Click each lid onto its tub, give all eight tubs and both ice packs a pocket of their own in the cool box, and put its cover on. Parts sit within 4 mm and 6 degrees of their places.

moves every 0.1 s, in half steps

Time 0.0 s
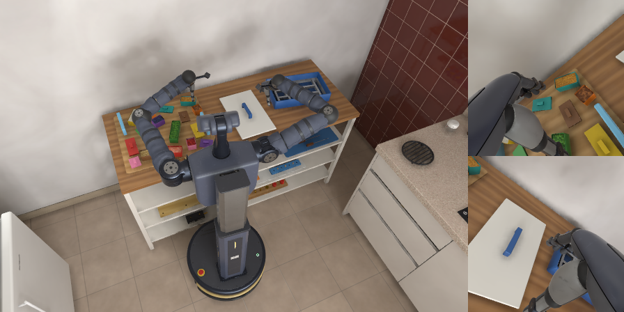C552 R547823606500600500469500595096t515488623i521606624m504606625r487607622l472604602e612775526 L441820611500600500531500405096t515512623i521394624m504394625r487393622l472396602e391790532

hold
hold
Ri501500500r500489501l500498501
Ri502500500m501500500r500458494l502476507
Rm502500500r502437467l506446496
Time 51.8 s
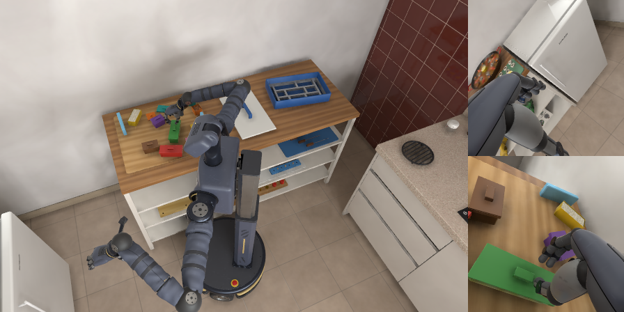C552 R410867599498600498402498519024t515528623i523567625m506567624r490542559l478541553e513799598 L377830373500600500600500503096t515512623i521394624m504394625r487393622l472396602e464804327

R466496579498572498500i501501501l500499503
R463500589500582498500r500500503l501498504
R460500593500586498500t500499500r500500502l501499503
R458500594500586498500r500500502l501499503
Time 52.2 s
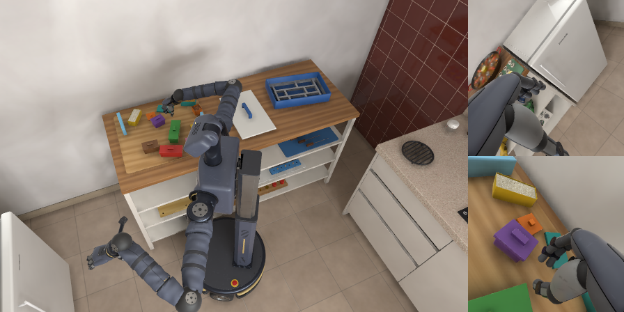C552 R402867619499600498430500572027t515526624i524568626m506568625r490541564l479539557e502802602 L377830373500600500600500503096t515512623i521394624m504394625r487393622l472396602e464804327

R458500594502586498500r500500502
R460500593503586496500i500501500r500500502l500500502
R463502589503582496500
R466504579502572498500
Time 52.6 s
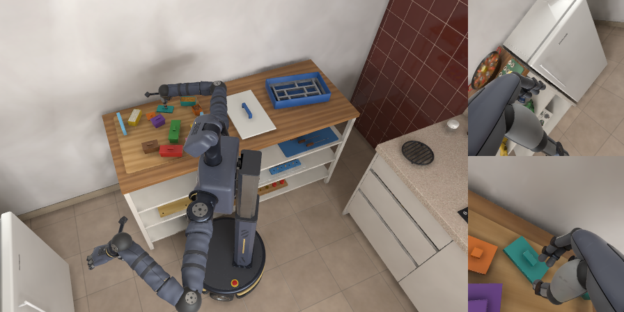C552 R394867638500600499484501599028t515525624i524569626m506568625r490541566l479539560e481807604 L377830373500600500600500503096t515512623i521394624m504394625r487393622l472396602e464804327

R473506562502560498500
R483512540500540498500
R490516521500520500500
hold
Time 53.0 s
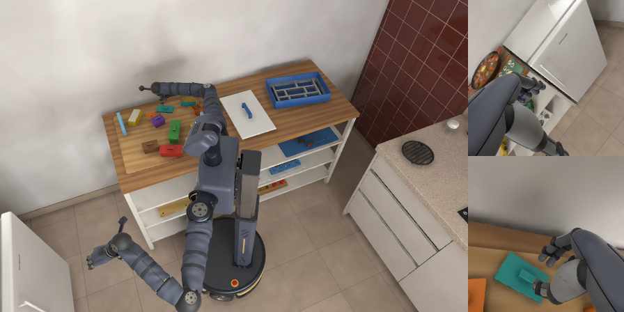C552 R390869646500600499510501600028t515525624i524569626m506568625r490541566l479539560e467811603 L376830373500600500600500503096t515512623i521394624m504394625r487393622l472396602e464804327

hold
hold
R500502500
R500506500
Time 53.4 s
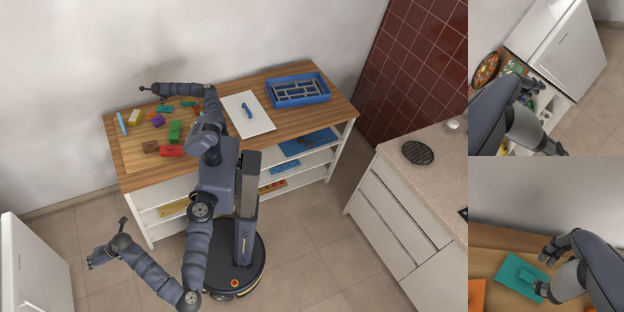C552 R390869646500600500510500600028t515525624i524569626m506568625r490541566l479539560e467811602 L377830373500600500600500503096t515512623i521394624m504394625r487393622l472396602e464804327

R500522500500500498500
R500540500
R498554500
R500554500
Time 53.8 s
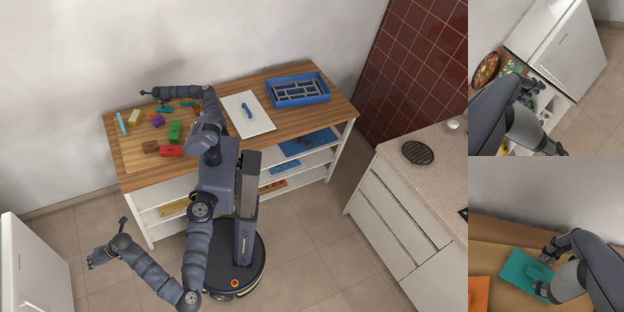C552 R390879646501600500510500600028t515525624i524569626m506568625r490541566l479539560e465813602 L377830373500600500600500503096t515512623i521394624m504394625r487393622l472396602e464804327

R500540500
R500524500
R500510498
hold
